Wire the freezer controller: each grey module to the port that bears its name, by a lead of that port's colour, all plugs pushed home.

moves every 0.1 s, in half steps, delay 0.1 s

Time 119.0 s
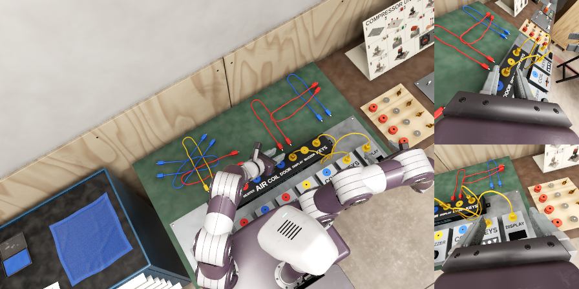C567 R614849384466557574590497544094e604756332 L521850386564553556576472441033e478760322

R402442503507460510500 L422484540446444450500
R381460503506458511500 L423500539445444452500
R367474501503456514500 L426512535447446456500
R361486500501456515500 L430518531450450461500
R360492498501458515500 L434522529453450464500
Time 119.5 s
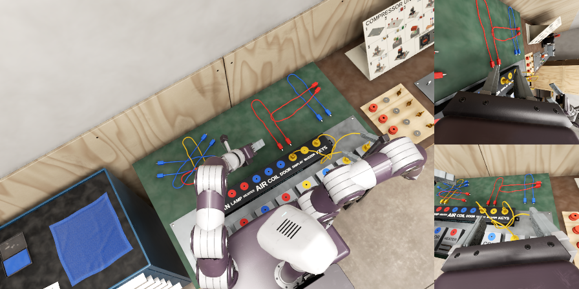C567 R586838385437550560569501572094e595747337 L501849396558555560566425504033e467756327

R360496498501460515500e477502554 L437524527454450466500e485506510
R362496497501460515500 L438526524457452466500
R363496494503460514500 L440526523458454468500
R363498494503460514500 L440526523458452468500
R366498495502462512500 L442526522460450467500
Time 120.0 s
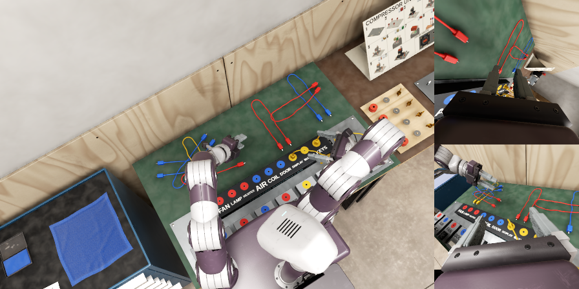C567 R547837385413539530535507593094e584748354 L483856404550564559523425562033e458761333

R366500493501464511500 L441528521461450469500
R365500491501464511500 L441528518461452469500
R367500490503464510500 L441528518461450469500
R369500489503466510500 L441530518462448471500
R369500489503468510500 L441532516464448472500
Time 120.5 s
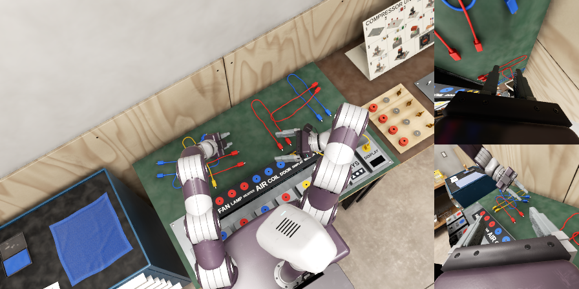C567 R516838384405532503506508600094e568751367 L469864409544571556475450583033e452765338

R369500489504470512500 L442536515464448472500
R368500487506470511500 L444542514465446473500
R371498488506472511500 L444546514464446476500
R380498488505474509500 L449548511466450480500
R405498488504480507500 L458542507473460483500
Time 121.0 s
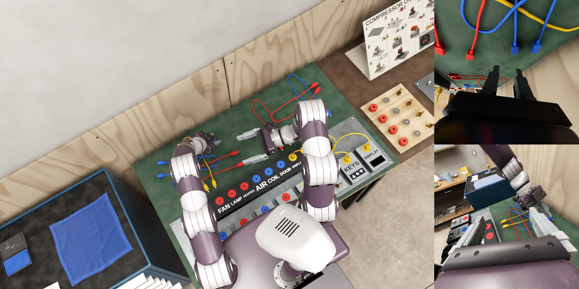C567 R482838382406525478478504597094e542757376 L454875414536579550430487570033e445774343

R435498489505486504500 L472530504483470489500
R468498495 L488514499491484496500
R489498497501498502500
hold
hold
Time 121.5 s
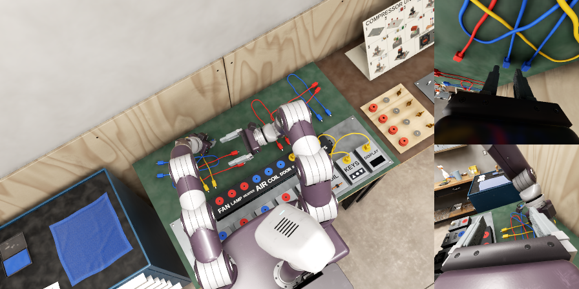C567 R470838381407523470469501595094e531760376 L449881415533582547418500558033e443780344

L499498498
L499498498
hold
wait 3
R503498496 L503498496
hold
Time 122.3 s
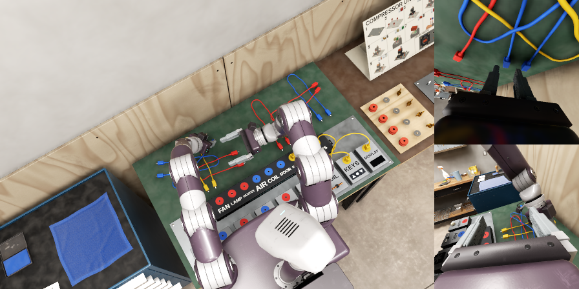C567 R470838381407522470469501595094e531760376 L449881415533582547418500558033e443780344

hold
hold
L504506498502500499503
L505516497
L505526497500500500500
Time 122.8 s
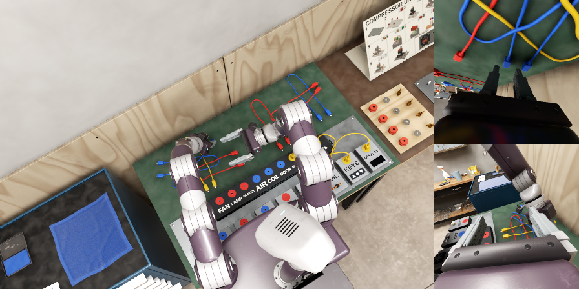C567 R471838381407522470469501595094e531760376 L450881415533582547418500557033e443781345

L503532496
L501528497
L498520496
L499508498
hold
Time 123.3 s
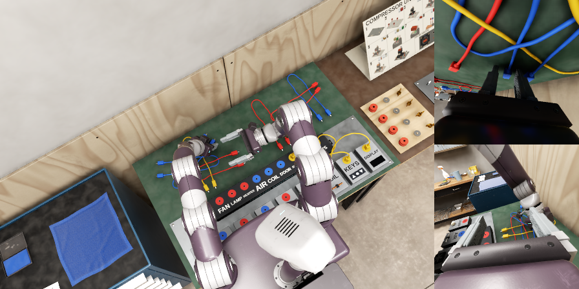C567 R471838381407522470469501595094e531760376 L450888415533582547418500558035e443787346

hold
hold
hold
hold
L499504498500500500465
hold
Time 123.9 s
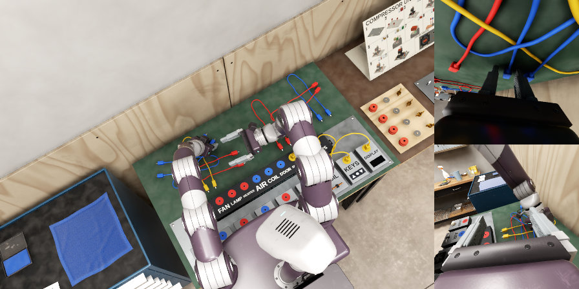C567 R471838381407522470469501595094e531760376 L450888415533582547418500558035e443787346

hold
hold
L503496496
L502482495
R497496499 L499454494503500496500
R493492499499500498500 L493422490506500490500
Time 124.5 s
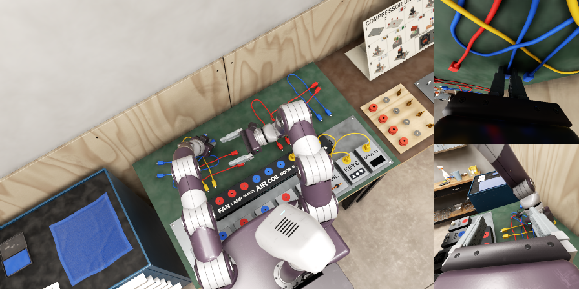C567 R471838381407522470469501595094e531760376 L450887415533582547418500558015e443786345

R488490502497498499500 L488400486512502484500
R482486505 L482386480518502479500
R480484509 L479376477522502474500
R480482509 L476374477525500475500
R480484509502498499500 L475372475528500476500
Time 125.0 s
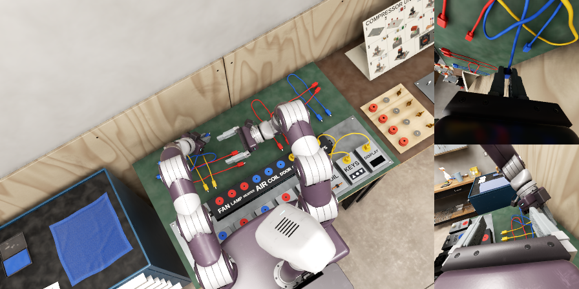C567 R467836383408522469468503595094e529759376 L447862411544570557419504558015e438768338

R480484509 L477374474531500477500
R480484509 L477374474532498476500
R480484509501500502500 L474374473532496476500
R481484508 L471370472533496477500
R481484508501498502500 L472372470533496477500
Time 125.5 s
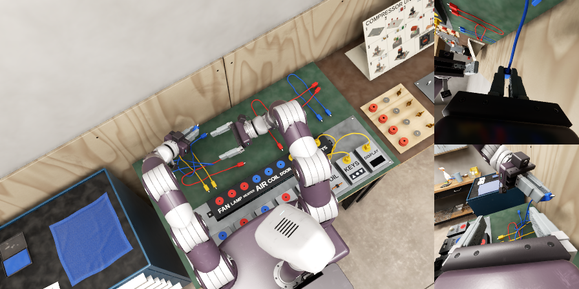C567 R461832386408523467467502594094e526757375 L439826404554539574418505557015e431749322

R480482509 L472370470536496478500
R480482509 L471372468538496477500
R480484509 L471372468539496479500
R480484509 L470372466539496479500
R481482510501500502500 L469370464539494479500
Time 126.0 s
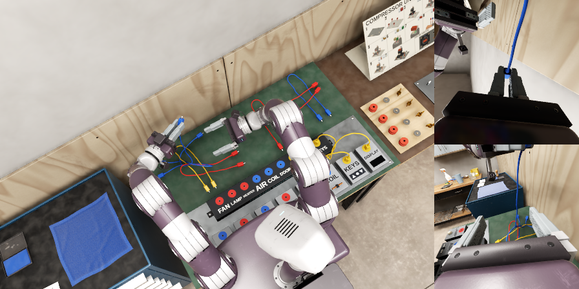C567 R456828388408522467466501594094e524757374 L432796397555507583417503555015e430742313

R481484508 L469370464539494479500
R481484508 L471370463539494479500
R481484508503500501500 L471374463537496480500
R486486508 L475390466532496483500
R491490505 L481420474525496487500
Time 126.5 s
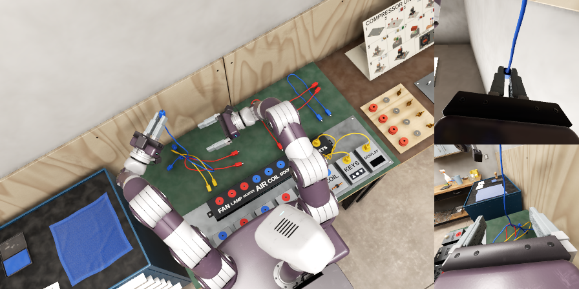C567 R450824391408522467466500594094e521756373 L425764388549470582414501551015e432735304

R496494502 L491440484516498491500
R497496499 L496446493
L501448497
L504450498
R504498498 L503454496
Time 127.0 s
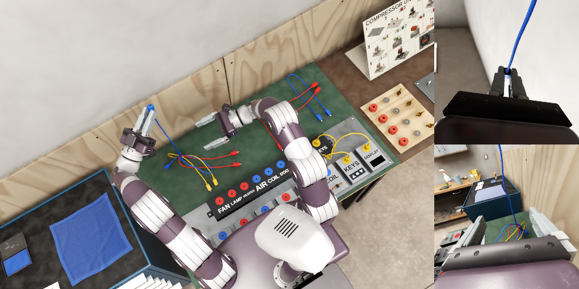C567 R449823392408522467466500594094e521756373 L422747385545458578413500550015e435731300

L501456497
L501458497
L502460499
L502462499
L503468496
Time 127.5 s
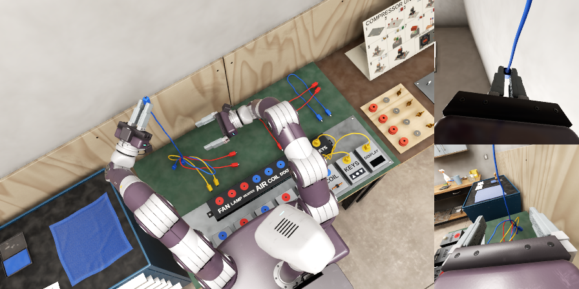C567 R449823392408522467466500594094e521756373 L422735385545458578414500550015e439727296

L503476496
hold
hold
hold
hold
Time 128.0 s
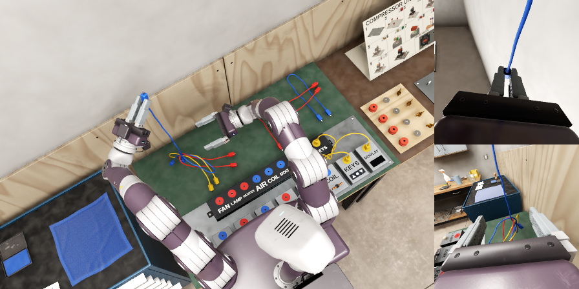C567 R449823392408522467466500594094e521756373 L422731384545458579413500550015e439727295

hold
hold
L504498498
hold
hold
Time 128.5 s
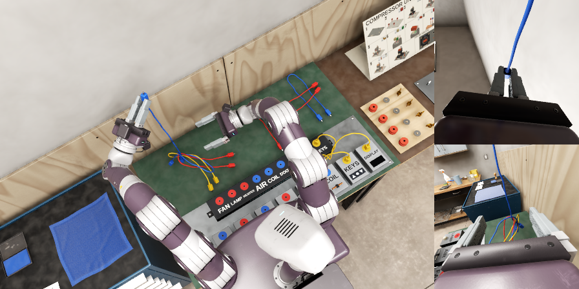C567 R449823392408522467466500594094e521756373 L422731384545458579413500550015e440727295

hold
hold
hold
hold
hold
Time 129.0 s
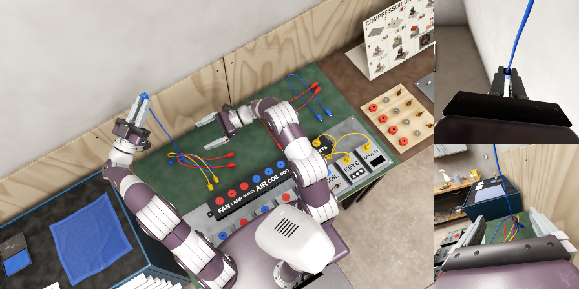C567 R449823392408522467466500594094e521756373 L422732385545458579413500550015e440727295

hold
hold
hold
R478498489501500497500
R450500479502500495500
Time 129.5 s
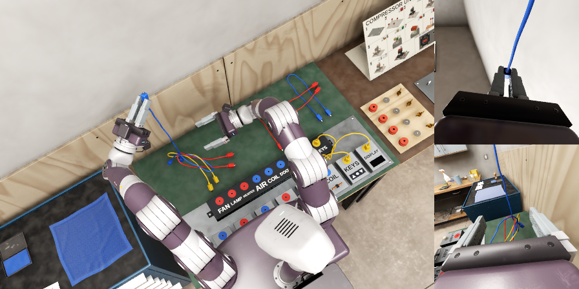C567 R449823392408522467466500594094e520756373 L422732385545458579413500550015e440727295

R422506469503500494500
R407510462503500494500
R399516459502500495500
R399522459
R399524461
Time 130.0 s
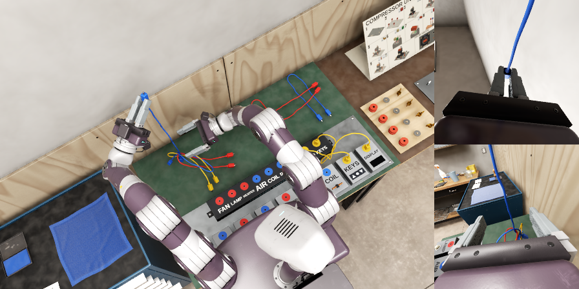C567 R428825385410527466465500594094e509758368 L422731384545458579413501550015e440727295

R405522463500502500460
R428516471501502502460
R455510479501502502460
R478504489500502500460
R495502496
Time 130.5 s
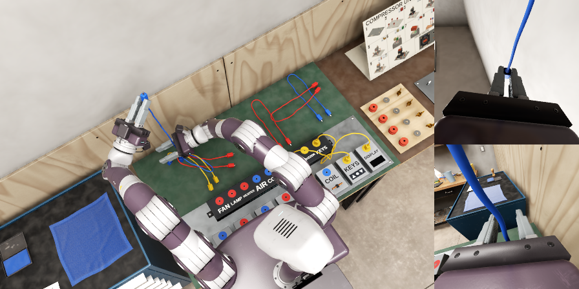C567 R407831377410528467465500594040e496766364 L421732384545458579413501550015e440726295

R502518499
R502542499
R502566499
R505580502
R516586505
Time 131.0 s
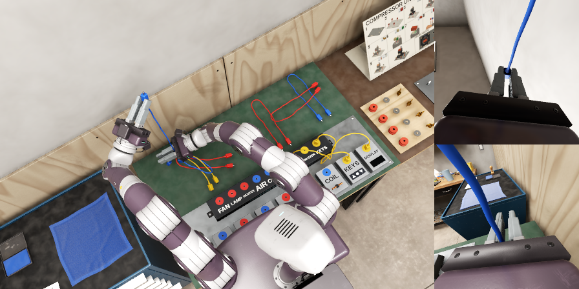C567 R405839376410528467466500594014e494773365 L422732384545458579413501550015e440727295

R524580507501500502511
R524562507
R521542505
R513526502 L504488498
R506522499 L504478498
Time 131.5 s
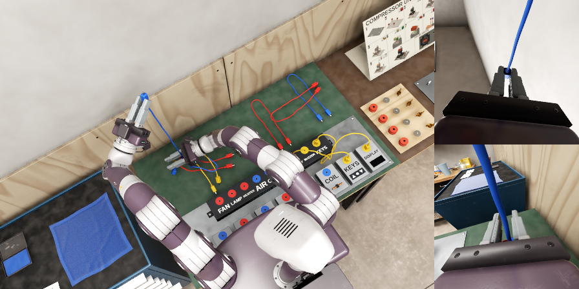C567 R410859378410527467465500594025e493788369 L422732384545458579413501550015e440726295

R504524500 L504466498
R507534501 L504458498
R509538500 L504452498
R510540497 L504450498
R509540495 L504452495
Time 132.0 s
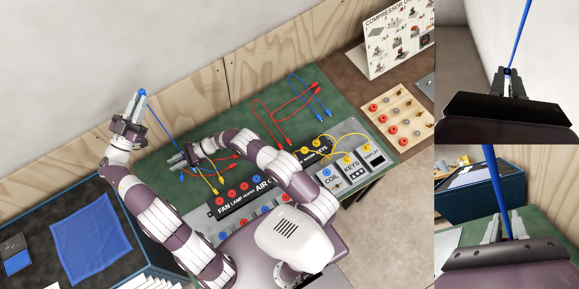C567 R410864379410528467465499594025e493792370 L421726385545459579414501550015e441725293

R511538494496500500523 L504456495
L505462497
R510532490
R505518493
R504508495 L504496503
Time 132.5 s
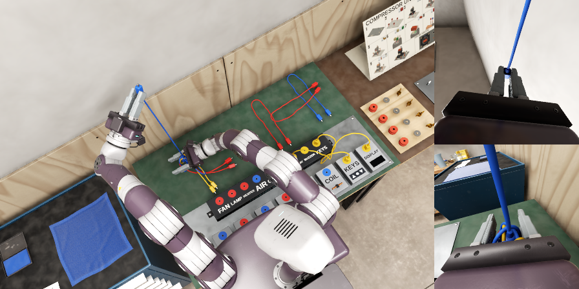C567 R411868379410530467465498594048e493795370 L422720384546459579413500550015e442724292

R507488501 L503516501
R513472502 L503530501
R518456504 L503546501500500500500
R519448506 L504554500
R515456503500500500500 L504546498
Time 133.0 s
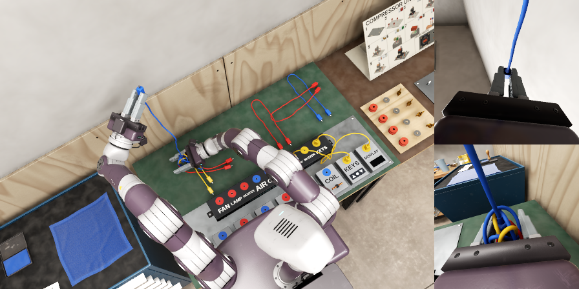C567 R414864379410528467466500594048e495790371 L422726384545457578413500550015e441726294

R512470501 L504530498
R507484501 L504516498
R503492501
hold
hold
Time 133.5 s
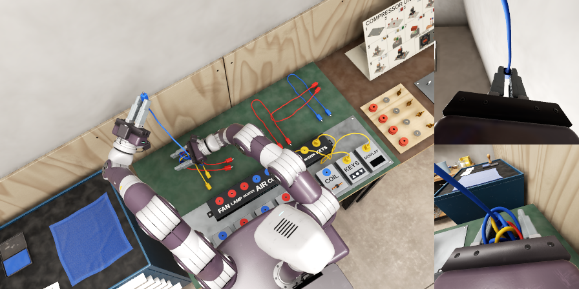C567 R415859380410528467466500594048e496786371 L422732384545457578413500550015e440727295

hold
hold
hold
R504498500
L504496500
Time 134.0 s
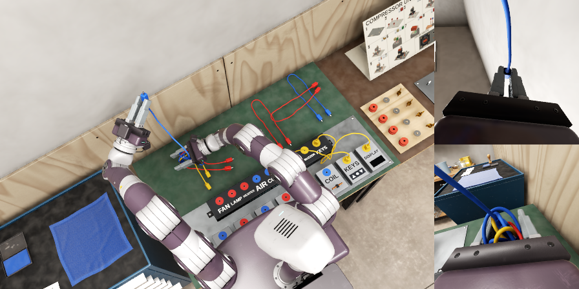C567 R415859380410528467466500594048e496786371 L422731384545457578413500550015e440727295

hold
hold
hold
hold
hold
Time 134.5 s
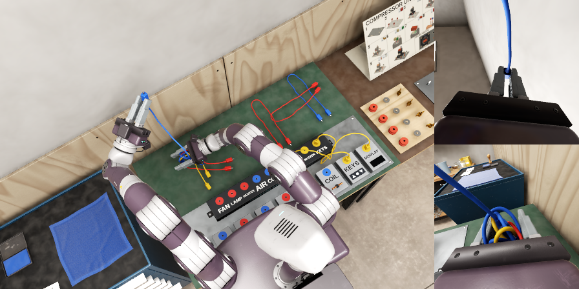C567 R416859380410528467466500594048e496786371 L422731385545457578413500550015e440727295

R502496499500500500540
R502496499500500500540
R502498499500500500538
hold
hold
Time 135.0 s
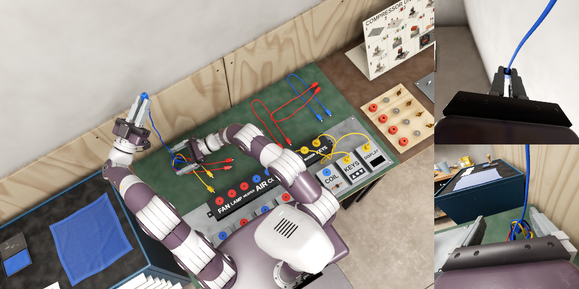C567 R416859380410528467466500594094e496786371 L422731385545457578413500550015e440727295

hold
R509496500
R518494504
R530494509 L504498498
R543492513
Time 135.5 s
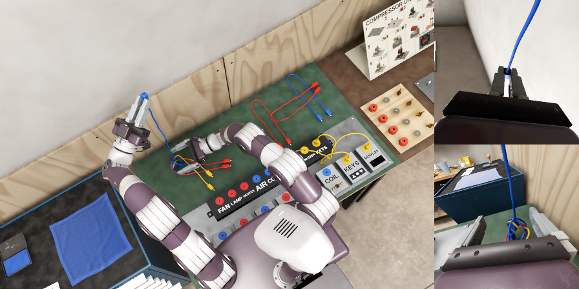C567 R418858381410528467466500594094e497785371 L422731384545457578413500550015e440727295

R550490516
R552490517
R551492518
R550492516
R542492514
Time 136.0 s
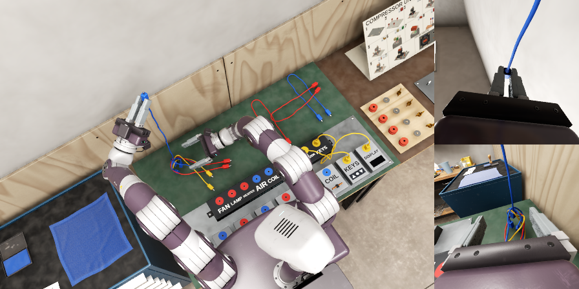C567 R432856386410528467466500594094e506781376 L422731385545457578413500550015e440727295

R530494509
R517496502
hold
R502498499
hold
